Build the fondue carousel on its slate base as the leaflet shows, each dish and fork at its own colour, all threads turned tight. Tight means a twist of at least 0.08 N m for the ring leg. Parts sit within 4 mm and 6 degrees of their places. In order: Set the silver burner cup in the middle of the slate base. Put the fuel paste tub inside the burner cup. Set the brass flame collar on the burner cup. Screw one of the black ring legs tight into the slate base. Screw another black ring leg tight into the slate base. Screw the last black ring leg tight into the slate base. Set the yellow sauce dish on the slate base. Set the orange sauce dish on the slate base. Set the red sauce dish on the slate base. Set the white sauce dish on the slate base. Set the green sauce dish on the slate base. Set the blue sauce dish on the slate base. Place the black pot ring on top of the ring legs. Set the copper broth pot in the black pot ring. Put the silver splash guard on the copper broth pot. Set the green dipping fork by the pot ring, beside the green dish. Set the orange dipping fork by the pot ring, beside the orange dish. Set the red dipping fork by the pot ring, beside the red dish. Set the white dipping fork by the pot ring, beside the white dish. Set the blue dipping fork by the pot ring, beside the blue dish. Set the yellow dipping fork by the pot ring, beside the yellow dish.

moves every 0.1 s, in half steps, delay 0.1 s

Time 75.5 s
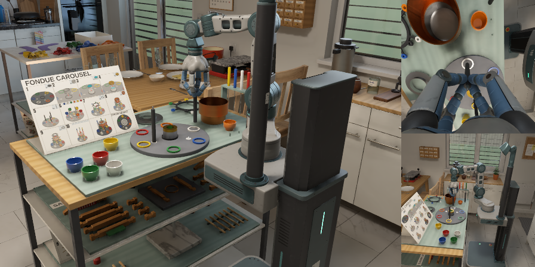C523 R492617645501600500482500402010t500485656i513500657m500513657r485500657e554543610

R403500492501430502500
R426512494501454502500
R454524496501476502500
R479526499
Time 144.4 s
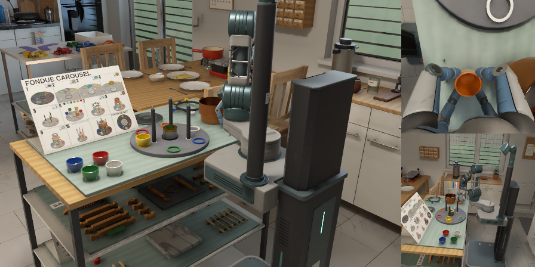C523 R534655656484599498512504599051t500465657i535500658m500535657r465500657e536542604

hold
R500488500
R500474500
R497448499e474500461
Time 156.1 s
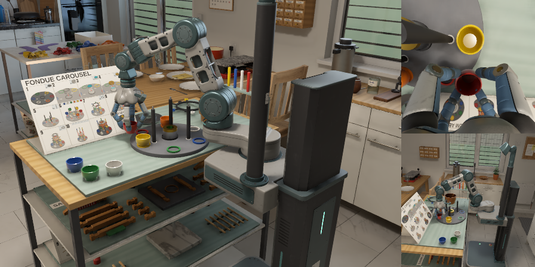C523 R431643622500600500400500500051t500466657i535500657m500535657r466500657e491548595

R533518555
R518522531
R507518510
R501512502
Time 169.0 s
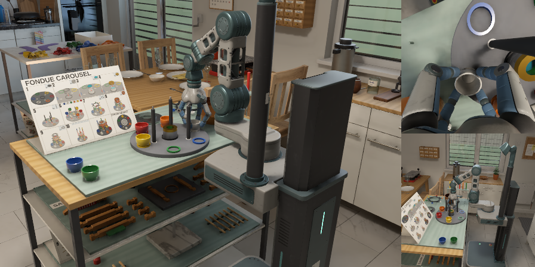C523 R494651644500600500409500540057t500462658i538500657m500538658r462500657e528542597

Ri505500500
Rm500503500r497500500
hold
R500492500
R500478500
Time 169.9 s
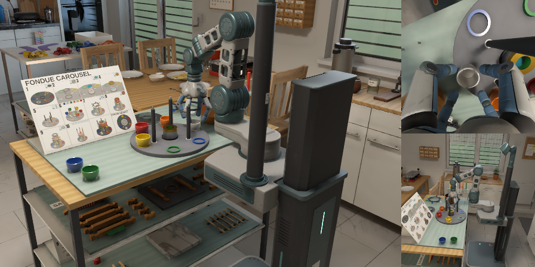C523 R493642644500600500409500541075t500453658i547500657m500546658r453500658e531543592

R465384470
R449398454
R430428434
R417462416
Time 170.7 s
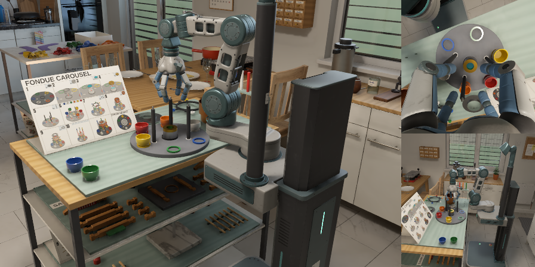C523 R470614619500600500408500540077t500452658i548500657m500548658r452500658e530544580

R431506385500492500500
R428516388500492500500
R426528394498492501500
R421538398499490503500
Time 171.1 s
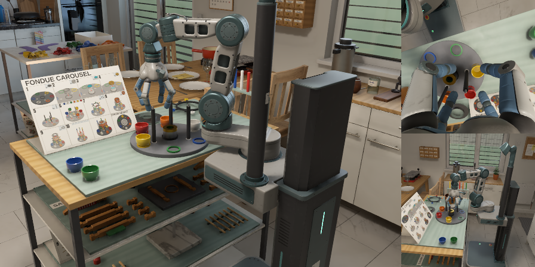C523 R455615596501600501406500535077t500452658i548500657m500548658r452500658e524543576

R419544402499490503500
R416550405498492501500
R416554410498492501500
R415556412499492503500
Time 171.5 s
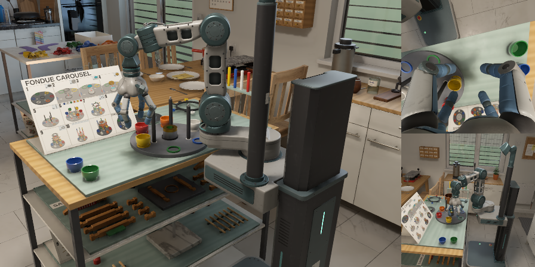C523 R439624575501600500404501529077t500452658i548500657m500548658r452500658e509543571

R415556412499494503500
R415558412499496503500
R419560420
R427558427
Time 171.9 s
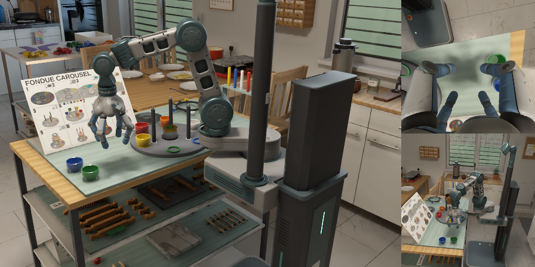C523 R421635556501600500403501525077t500452658i548500657m500548658r452500658e489547564

R441548442
R456534459
R472522480
R487514491
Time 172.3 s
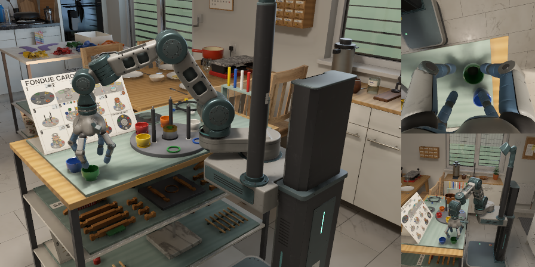C523 R409645543501600500403501525077t500452658i548500657m500548658r452500658e475555556

R494506496
R497502499
hold
hold
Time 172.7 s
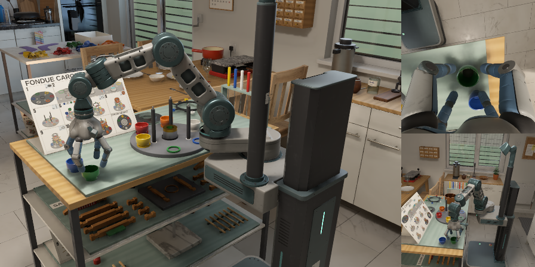C523 R407647542500600500403500525077t500452658i548500657m500548658r452500658e473556555

hold
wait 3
R501506502
R500514500
R500528500
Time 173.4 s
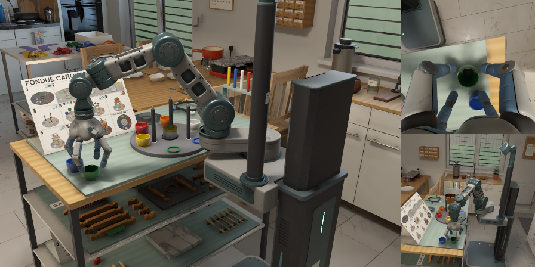C523 R407648542500600500403500525077t500452658i548500657m500548658r452500658e473556555

R500534500t500506500i494500500m500493500r506500500
R500530500t500512500i488500500m500487500r512500500
R503520501t500512500r512500500
R503510501t500512500i488500500m500487500r512500500
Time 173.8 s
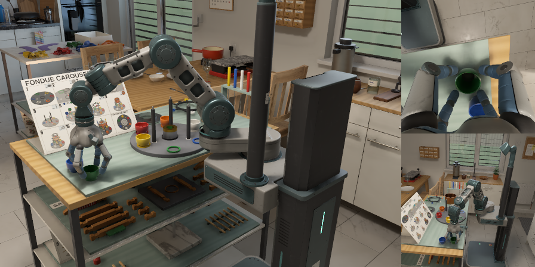C523 R407654542500600500403500525062t500460658i542500657m500540658r459500658e471558555

Rt500512500i488500500m500487500r512500500
R500500500t500501500i499500500m500497499r503500500
Rt500505497i492500497m500490496r508500497
Rt500510494i485500493m500483492r515500493
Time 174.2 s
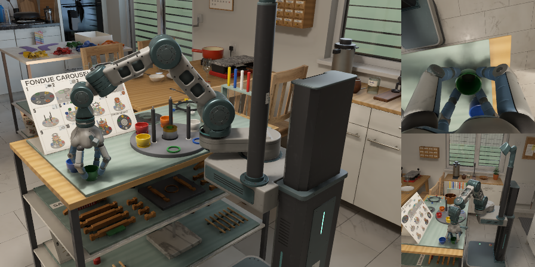C523 R407655542500600500403500525054t500464659i538500659m500537659r464500659e471558555

Rt500514494i480500492m500478491r519500492
R500500500i481500493m500479492
hold
Rt500512496m500480492
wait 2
R501490502
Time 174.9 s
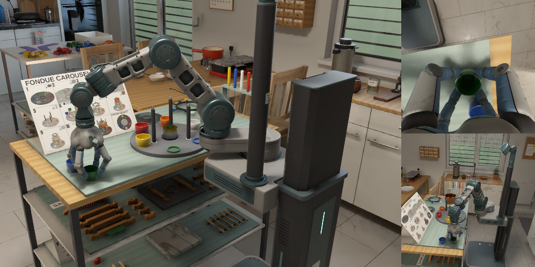C523 R407655542500600500403500525052t500465657i536500657m500536658r465500657e471558555

R504482505
R522478518
R544478532
R567478552
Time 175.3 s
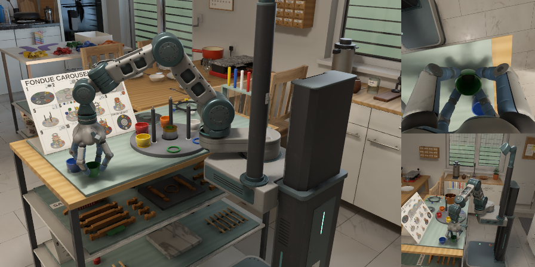C523 R410652544500600500403500525052t500465657i536500657m500536658r465500657e473556556

R585482565e572456534
R596484573e582458536
R599484574e587464538
R599482576e592472538
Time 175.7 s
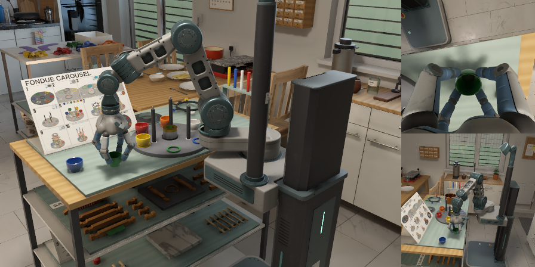C523 R427648558499600500403499525052t500465657i536500657m500536658r465500657e488547563

R601482575
R602486573
R603492574
R603500574
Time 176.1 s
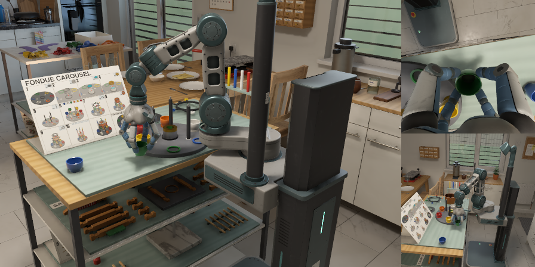C523 R448645573499600500403499525052t500465657i536500657m500536658r465500657e508542570

R597504571
R570504553e567508552
R545504534e543504579
R532504524e529500582
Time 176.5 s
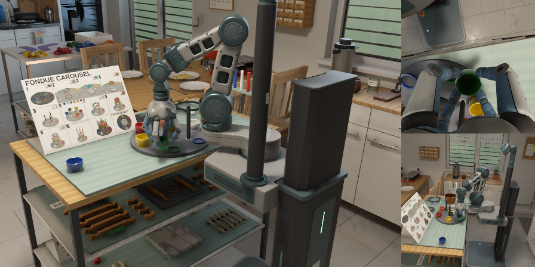C523 R465646585499600500403499525052t500465657i536500657m500536658r465500657e526544577

R529504519e524498562
R528502517e522498549
R528504520e521498543
R528506520e519500540
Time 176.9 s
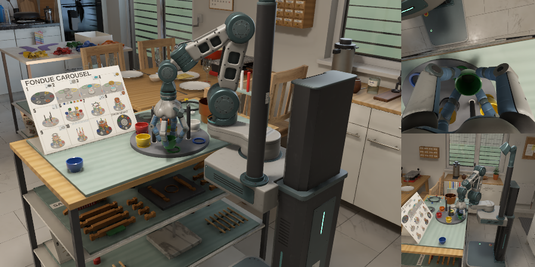C523 R471646589500600500403500525052t500465657i536500657m500536658r465500657e532543591

R520508513e513500527
R511506508e505500515
Re499498507
hold
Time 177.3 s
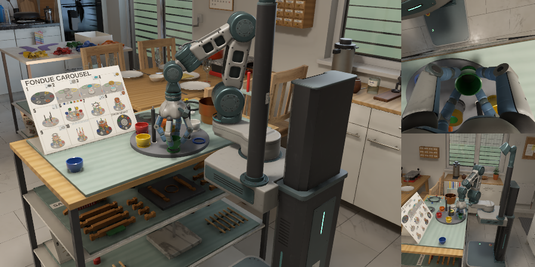C523 R475648592500600500403500525052t500465657i536500657m500536658r465500657e535543597

hold
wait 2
R502500499
hold
hold
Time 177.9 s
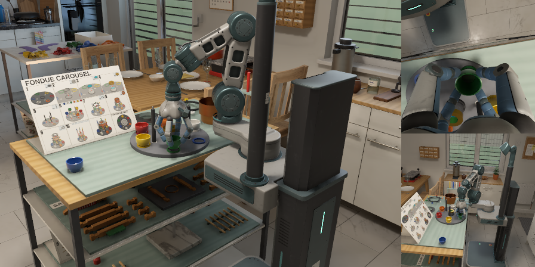C523 R475648592500600500403500525052t500465657i536500657m500536658r465500657e535543597

hold
R498504501
R497510499
R499512498
R500512500
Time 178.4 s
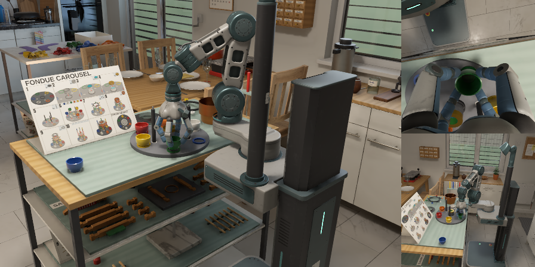C523 R475649592500600500403500525052t500465657i536500657m500536658r465500657e534543597

R501510502e491498509
Re492498511
R500502500
hold
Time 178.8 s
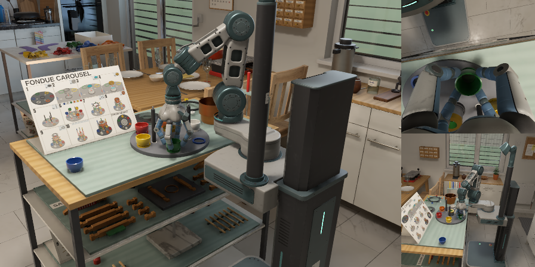C523 R475651592500600500403500525052t500465657i536500657m500536658r465500657e532543598

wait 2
Rt500509498i486500495m501485495r514500495
R500500500t500503499i495500498m500495498r505500498
Rt500499500i501500500m500501500r499500500
Rt500497500i503500500m500503500r497500500
Rt500495500i505500500m500505500r495500500
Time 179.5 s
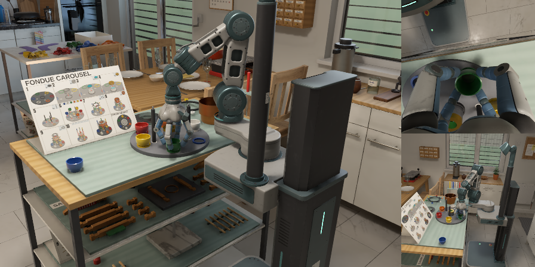C523 R475651592500600500403500525055t500463657i538500657m500537658r464500657e532542598

Rt500492500i508500500m500508500r491500500
Rt500494500i505500500m500506500r493500500
Rt500497500r496500500
R500492500m500501500e507500510
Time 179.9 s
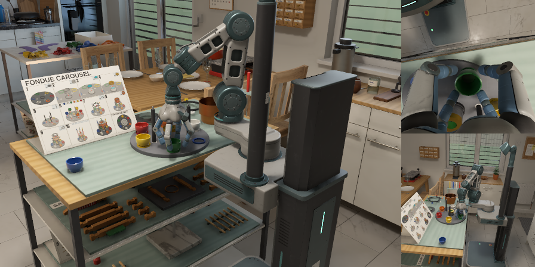C523 R475651592500600500403500525069t500456657i544500657m500544658r456500658e532542598

R500480500e514502515
R489468496t500496500i504500500m500504500r496500500e507500514
R467462487e487498506
R436468473501498502500i504500500
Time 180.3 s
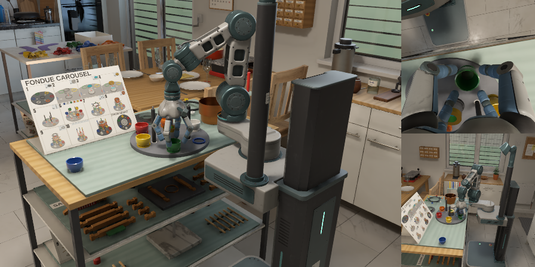C523 R473646591500600500403500525073t500454657i546500657m500546658r454500658e534543600

R405480460502498504500
R385494451501498506500
R377506449501498506500
R378512450502496508500
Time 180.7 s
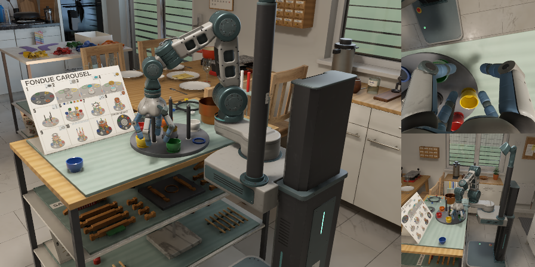C523 R453643583497600501403497524077t500452657i548500657m500548658r452500658e520543596

R375512450503494510500
R375510450503494510500
R375506450503492510500
R374504448503492510500
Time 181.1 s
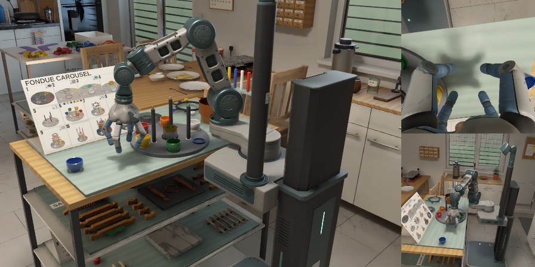C523 R428645573493600502402493520077t500452657i548500657m500548658r452500658e498547587

R374500448503494510500
R381500451503494510500
R391498455502496508500
R411500463501496506500
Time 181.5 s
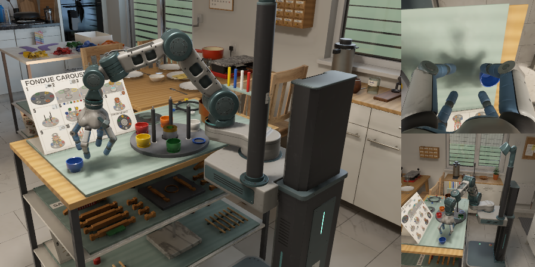C523 R402645562488599503402487515077t500452657i548500657m500548658r452500658e479556577

R437500475
R460502486
R479502494
R491502495
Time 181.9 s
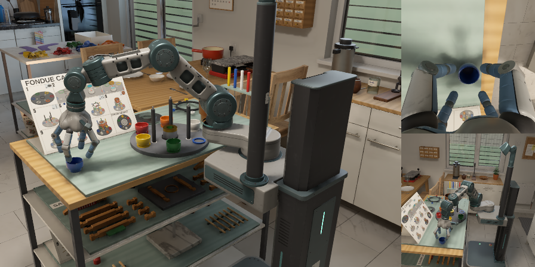C523 R390646557486599503402486514077t500452657i548500657m500548658r452500658e468564570

hold
R500500500
hold
hold
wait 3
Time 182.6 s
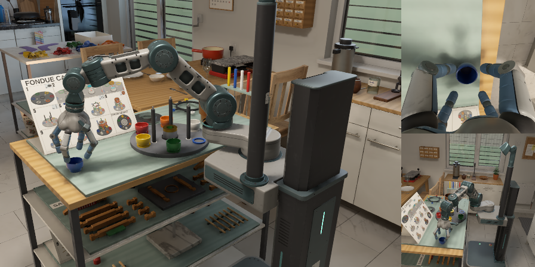C523 R390646557486599503402485514077t500452657i548500657m500548658r452500658e468564570

R500508500
R500518500
R502532499
R502538499501502502500t500506500i494500500m500493500r506500500
R501534502t500512500i488500500m500487500r512500500
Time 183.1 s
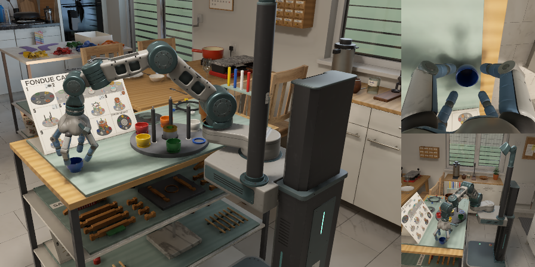C523 R390649557486599503402485514077t500452657i548500657m500548658r452500658e467565569

R501524502t500512500m500487500r512500500
R500512500t500512500i488500500m500487500r512500500
Rt500512500i488500500m500487500r512500500
Rt500499500i499500500m500499499
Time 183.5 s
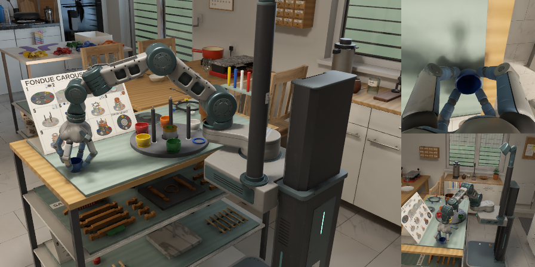C523 R390655557485599504402485514054t500464658i537500657m500537658r464500658e466567569

Rt500504498i494500497m500490496r507500497
Rt500509495i486500494m500483492r513500493
Rt500514494i480500492m500478491r518500491
Rt500513495
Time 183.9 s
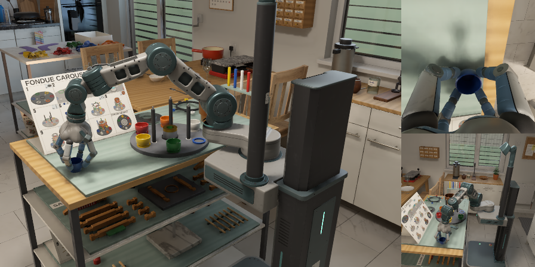C523 R390655557485599504402485514052t500465657i536500657m500535658r466500658e466567569

hold
Rt500512496
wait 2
R501490502
R507478505
R529468515
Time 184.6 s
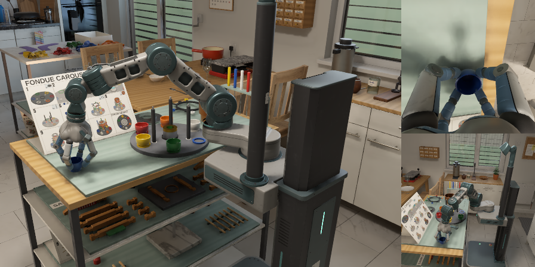C523 R390654557485599504402485514051t500465657i536500657m500535658r466500657e466566569

R555466527
R582464540500498500500
R603464548
R615468549499496498500
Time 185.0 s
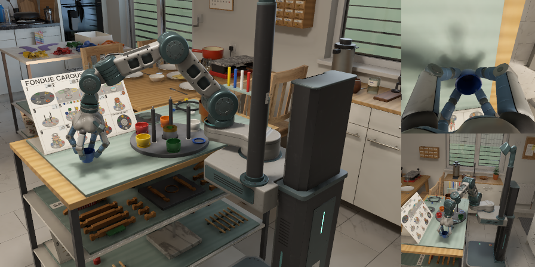C523 R403647563484599504402484514051t500465657i536500657m500535658r466500657e476558575

R620472546499496498500
R622476541501496497500
R625478533501496497500
R628480525501496497500
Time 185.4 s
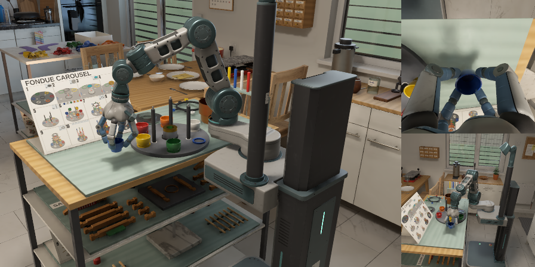C523 R427641572484599503402484511051t500465657i536500657m500535658r466500657e498547585

R629480522499496498500
R630482519499496498500
R630482519500496496500
R628482525500496496500
